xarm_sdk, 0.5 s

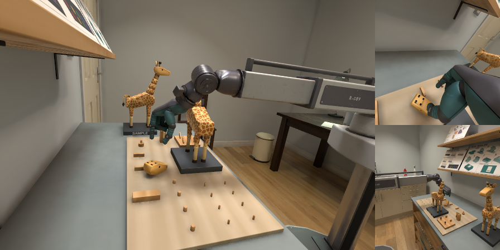R 843 181 133, 10 22 -97, 84 -54 -3, 22, tips 15 19 121, 16 76 123, 6 36 87, -8 31 78, -18 32 70. Camera 732 745 354, 4 -96 -28, -99 -7 10
arm.set_servo_cartesian([842.6, 181.2, 133.5, -178.2, -13.7, 57.0])
arm.set_gripper_position(202)
arm.move_thumb(15.3, 19.0, 121.4)
arm.move_index(15.6, 75.9, 122.9)
arm.move_middle(5.8, 36.2, 86.7)
arm.move_ring(-8.3, 31.2, 77.9)
arm.move_little(-18.3, 32.3, 70.3)

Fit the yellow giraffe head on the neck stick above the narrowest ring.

arm.set_servo_cartesian([845.9, 191.9, 74.2, -180.4, -5.1, 57.1])
arm.set_gripper_position(204)
arm.move_thumb(15.4, 18.8, 121.4)
arm.move_index(15.5, 76.2, 122.9)
arm.move_middle(5.7, 36.2, 86.7)
arm.move_ring(-8.3, 30.7, 76.8)
arm.move_little(-17.9, 32.1, 70.3)
